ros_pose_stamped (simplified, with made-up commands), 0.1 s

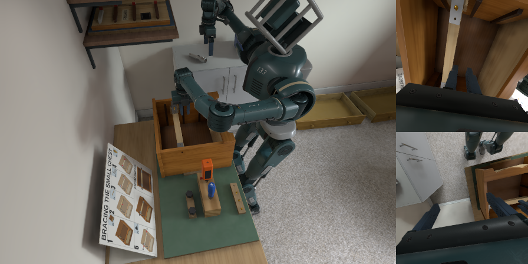R 276 -274 1216, -1 0 -100, 0 100 0, 110. L 445 1 1044, 0 1 -100, -100 0 0, 20. Base. Camera 533 853 1850, -12 -66 -75, -98 18 0
right_pose: {position: {x: 0.2756, y: -0.2738, z: 1.2165}, orientation: {x: 0.000, y: -1.000, z: -0.001, w: 0.005}}
right_gripper: {position: 0.1100}
left_pose: {position: {x: 0.4450, y: 0.0014, z: 1.0436}, orientation: {x: -0.708, y: 0.707, z: 0.001, w: 0.003}}
left_gripper: {position: 0.0197}
base: {forward: 0.0000, left: 0.0000, turn_left: 0.000}

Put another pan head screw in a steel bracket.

right_pose: {position: {x: 0.2755, y: -0.2738, z: 1.2166}, orientation: {x: 0.000, y: -1.000, z: -0.001, w: 0.004}}
left_pose: {position: {x: 0.4250, y: 0.0524, z: 1.0477}, orientation: {x: -0.708, y: 0.707, z: 0.006, w: 0.001}}
base: {forward: -0.0001, left: 0.0002, turn_left: 0.000}
